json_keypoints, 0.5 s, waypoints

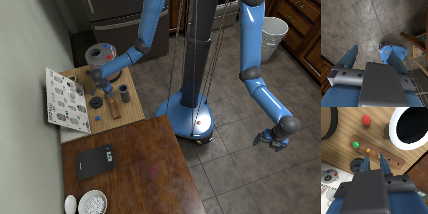R 365 -492 110, -15 3 -99, 24 97 -1, 31. L 526 472 273, 0 0 -100, 0 -100 0, 94. Base. Camera 1033 118 1250, -50 -18 -85, -30 95 -3
{"right": {"points": [383.2, -495.9, 228.5, 358.8, -516.7, 110.1, 371.2, -467.2, 109.8]}, "left": {"points": [526.0, 471.9, 393.1, 525.9, 415.0, 273.1, 525.9, 529.0, 273.2]}, "base": [0.0, 0.0, 0.000]}

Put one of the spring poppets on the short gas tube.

{"right": {"points": [404.4, -490.7, 189.6, 373.6, -504.5, 71.6, 394.5, -458.0, 71.8]}, "left": {"points": [525.6, 472.0, 393.3, 525.5, 415.0, 273.3, 525.5, 529.0, 273.2]}, "base": [-0.1, 0.1, 0.000]}
